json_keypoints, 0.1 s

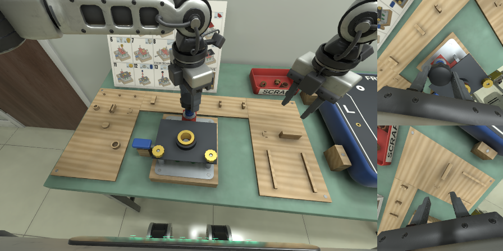R 403 -266 144, 0 0 -100, -79 -61 0, 45. L 423 8 141, 0 0 -100, -87 -49 0, 50. Base. Head 2 55. Camera 112 2 466, 57 2 -82, 3 -100 0
{"right": {"points": [403.2, -266.5, 264.1, 429.2, -246.3, 144.1, 377.7, -286.4, 144.0]}, "left": {"points": [423.1, 8.5, 260.9, 392.5, -8.7, 141.0, 453.1, 25.4, 140.8]}, "base": [0.0, 0.0, 0.000], "head": [0.028, 0.960]}

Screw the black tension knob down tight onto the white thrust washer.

{"right": {"points": [403.0, -266.6, 263.9, 429.1, -246.4, 144.0, 377.7, -286.5, 143.8]}, "left": {"points": [423.1, 8.0, 261.0, 398.4, -8.8, 141.0, 447.2, 25.5, 141.0]}, "head": [0.030, 0.958]}
